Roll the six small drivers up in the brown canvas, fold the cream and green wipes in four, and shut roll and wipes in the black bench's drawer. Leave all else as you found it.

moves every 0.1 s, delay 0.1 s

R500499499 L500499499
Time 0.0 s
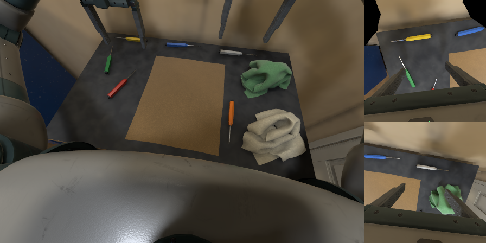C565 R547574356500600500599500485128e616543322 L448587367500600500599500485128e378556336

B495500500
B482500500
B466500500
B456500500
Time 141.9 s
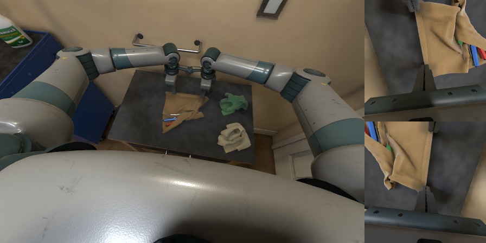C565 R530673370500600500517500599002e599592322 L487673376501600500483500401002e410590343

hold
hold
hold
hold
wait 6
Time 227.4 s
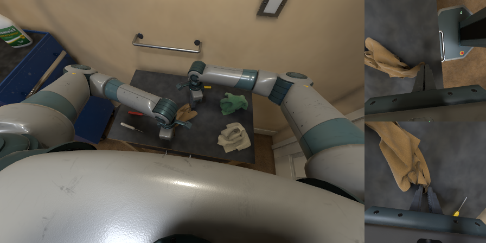C565 R515681360500600499481501598016e590597323 L485672307500600500483500401002e406602337

R500500500501500500500
R500501500
hold
R501501500501500500496
hold
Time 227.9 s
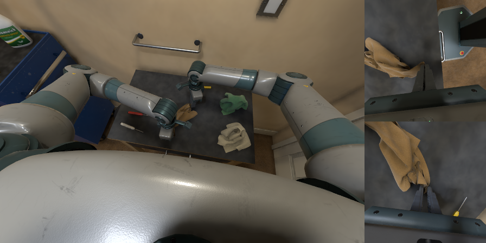C565 R515681360500600499481501598013e590597323 L485672307500600500483500401002e406602337

R501501500501500500497
hold
R500501500500500500497
hold
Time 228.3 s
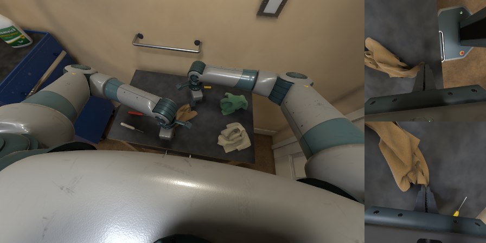C565 R515681360500600500481500598002e590597323 L485672307500600500483500401002e406602337

hold
R501500499500500500505
hold
hold
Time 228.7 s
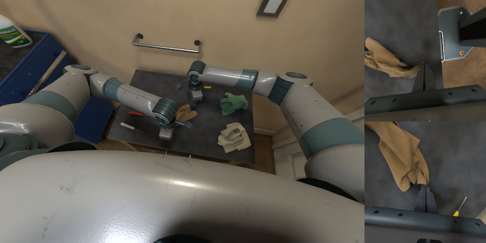C565 R515681360500600499481501598002e590597323 L485672307500600500483500401002e406602337

hold
hold
R503495499 L496500501
R505489498 L491500504
R508480498 L485501508
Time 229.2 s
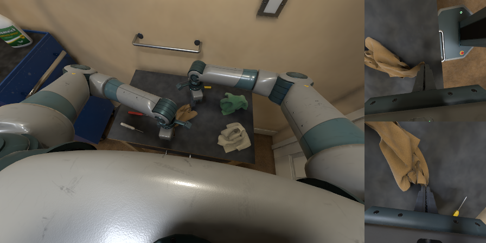C565 R516679359500600500481500598002e591596323 L484672308500600500483500401002e405601336

R510473497 L481501510
R510469496 L478501511
R509468495 L477501511
R507468494 L477501512
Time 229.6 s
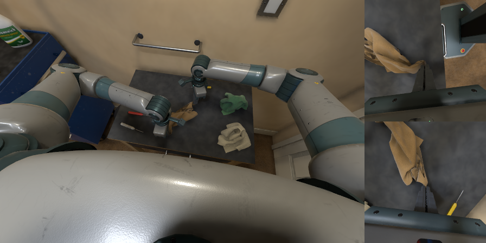C565 R519670359500600500481500598002e596591323 L477673311500600500483500401002e396598334

R504468492 L478501512
R501467491 L481500510
R500467490500500500500 L485500507
R499468490
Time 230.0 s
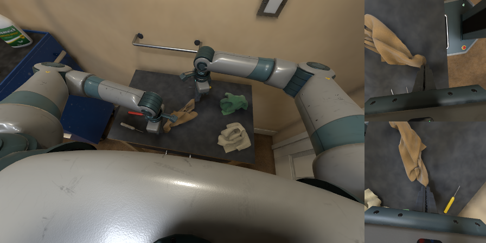C565 R520659356500600500481500598002e599586324 L470673315500600500483500401002e388594331

R499468489
R499468489
R500468490
R500473491 L500499499
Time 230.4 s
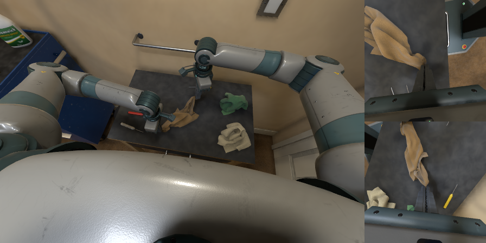C565 R519650353500600500481500598002e600583325 L469674316500600500483500401002e387594331

R500480492
R500488495
hold
R500497499e500496501
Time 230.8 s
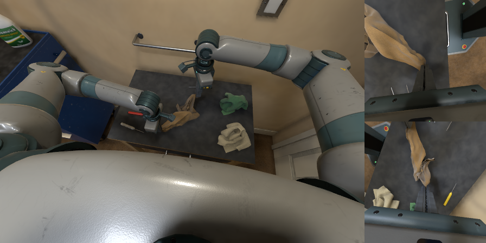C565 R519644351500600500481500598002e601579326 L469674316500600500483500401002e387594331

hold
hold
hold
hold
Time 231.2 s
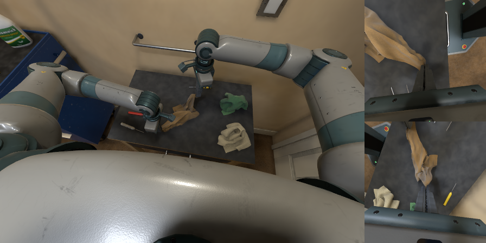C565 R519644351500600500481500598002e601578326 L469674316500600500483500401002e387594331

hold
hold
R501495498 L502498500
R500490497 L503496502
R500484496 L505494503
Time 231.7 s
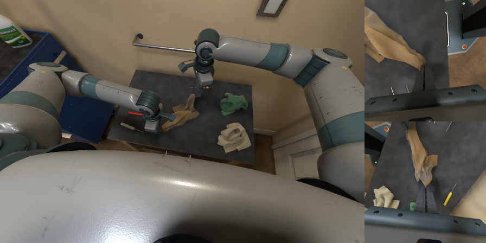C565 R519643351500600500481500598002e601578326 L470673316500600500483500401002e388594331

R499480495 L506492504
R499477495 L507491505
R498477495 L508490506
R499477494 L508490506
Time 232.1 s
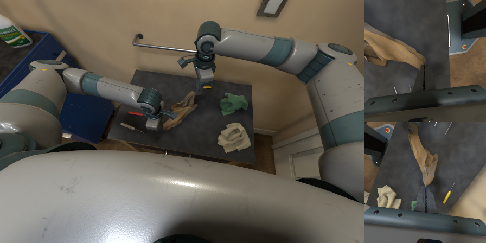C565 R519636350500600500481500598002e601574327 L472671318500600500483500402002e389592333

R499476494 L507490505
R499476495 L507491505
R499476494 L507491505
R499477494 L506492505
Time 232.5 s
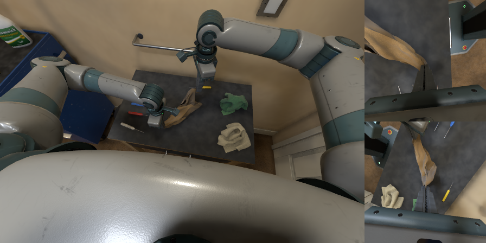C565 R518629348500600500481500598002e601571328 L474668320500600500483500401002e391591334

R498476494 L505493503500500499500
R498476495 L503496501
R499476494
R499476494
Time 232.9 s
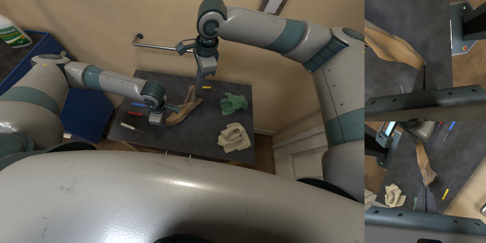C565 R518620347500600500481500598002e600565329 L475666321500600500483500401002e392590335

R499476494e500476503
R499477494e500470503
R499476495e502468502
R499476495e501478501
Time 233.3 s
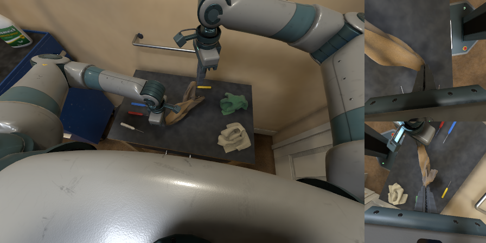C565 R517612345500600500480500598002e600556330 L475666321501600500483500401002e392590335

R499477495e500482501
R499481495e498490501
R500485496e498491501
R500490497
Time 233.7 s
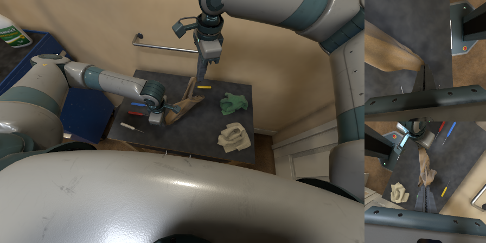C565 R517606344500600500481500598002e600552331 L475666321501600500483500401002e392590336

hold
hold
hold
hold
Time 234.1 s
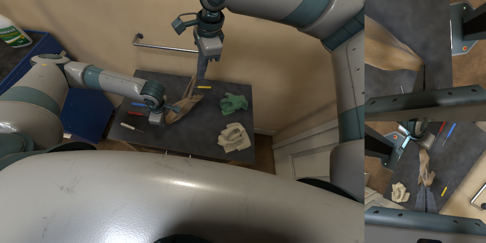C565 R517605344500600500481500598002e599550331 L475666321501600500483500401002e392590336

hold
hold
hold
hold
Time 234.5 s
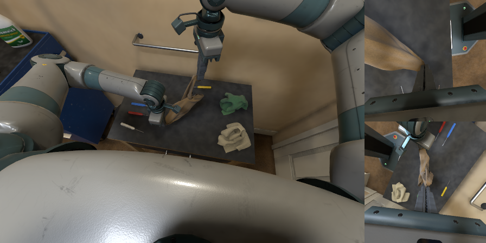C565 R517605344500600500481500598002e599550331 L475666321501600500483500401002e392590336

hold
hold
hold
hold
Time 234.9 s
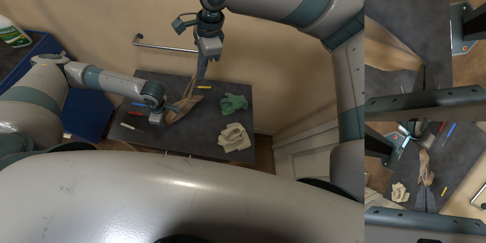C565 R517605344500600500481500598002e599550331 L475666321501600500483500401002e392590336

hold
hold
hold
hold
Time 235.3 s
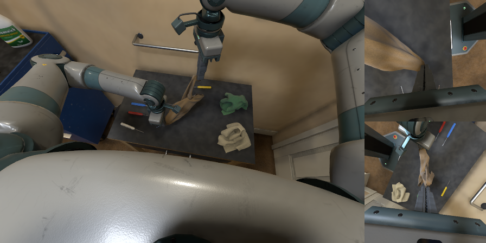C565 R517605344500600500481500598002e599550331 L475666321501600500483500401002e392590336

hold
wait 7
R504497498 L502496500
R507495499 L504492501
R512492499 L506487502
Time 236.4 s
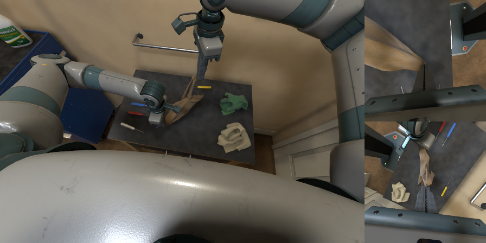C565 R517605344500600500481500598002e600550331 L475666321501600500483500401002e392590336

R515491499 L507484503
R518489498 L508482503500500501500
R519489498 L509481503e511488511
R519489499e517487492 L510482503e512488511
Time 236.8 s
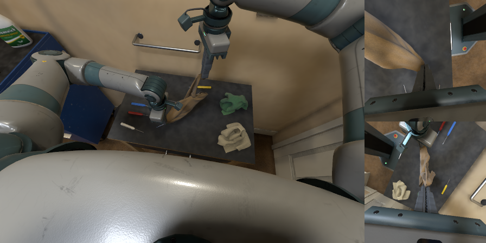C565 R522602344500600500480500598002e605548328 L477661322500600500483500401002e395587339

R518489499e516480491 L510482503
R518488499e518481490 L512485502
R517489499e515486491 L514487502
R515490499 L517490500
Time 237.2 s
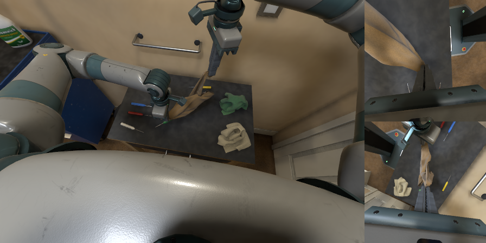C565 R528598344500600500481500598002e611543325 L481655324500600500483500401002e399584342

R512493499 L519493500
L520495499
L520497499
L520498499
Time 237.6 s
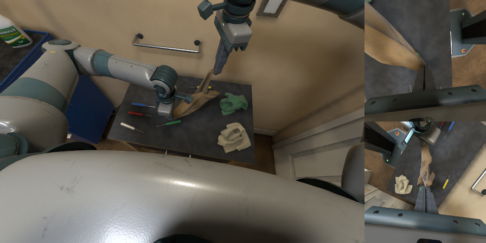C565 R531596344500600500481500598002e613541324 L487653324500600500483500401002e406584345

L520498499
L521498499
L520498499
L517498499
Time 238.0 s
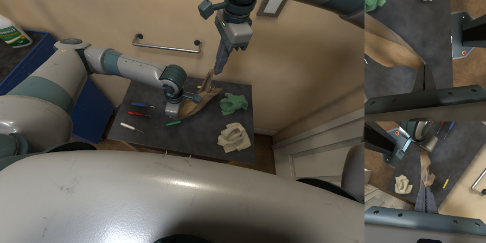C565 R532596344500600500481500598002e613541324 L493653324500600500483500401002e412585346

L513498498
hold
L503499499
hold
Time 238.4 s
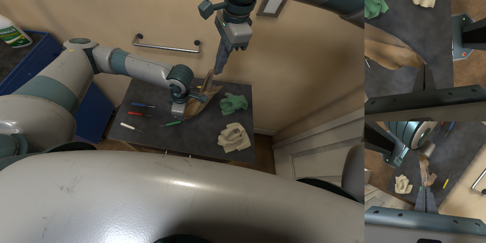C565 R532596344500600500481500598002e613541324 L498652324500600500483500402002e417585348

hold
hold
hold
hold
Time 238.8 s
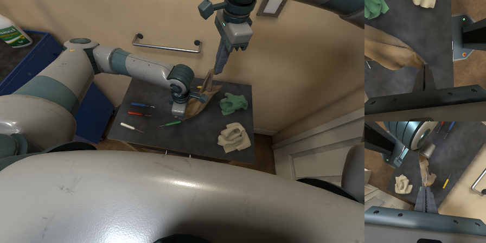C565 R532596344500600500481500598002e613541324 L498652324500600500483500401002e417585348

hold
hold
R498500497 L502503499500500498500
R497501495 L504506499500500495500
R494503493 L506511500499500492500
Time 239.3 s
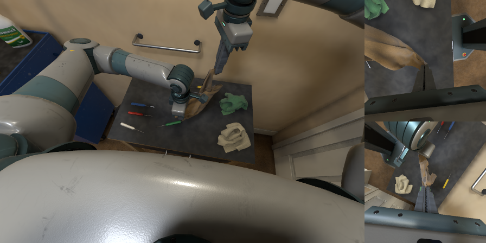C565 R531596344500600500481500598002e613541324 L498653324500600500483500402002e417585348

R492504492 L508515500499500490500
R491505491 L508517500499500488500
R491505490 L509518500499500487500
R491505490 L510518500498500487500
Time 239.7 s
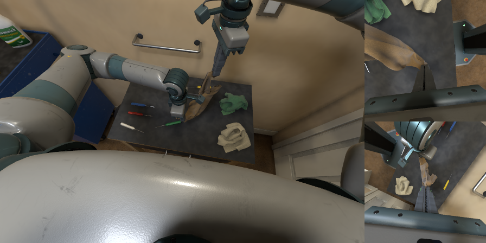C565 R529598342500600500481500598002e611542325 L501657324510599498483500401002e412590344

R491505490 L510517500498500487500
R491505490 L510517500498499488500
R491505490 L510517500499500488500
R491505490 L510517500499500487500
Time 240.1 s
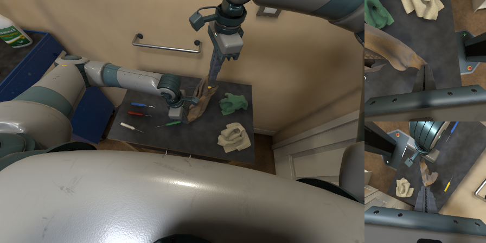C565 R526600339500600500481500598002e609543326 L504664324525597496483500401002e404595339

R492505490 L509517500499500488500
R493504492 L507514500499500489500
R495505493 L506510500499500492500
R497518496 L504505500
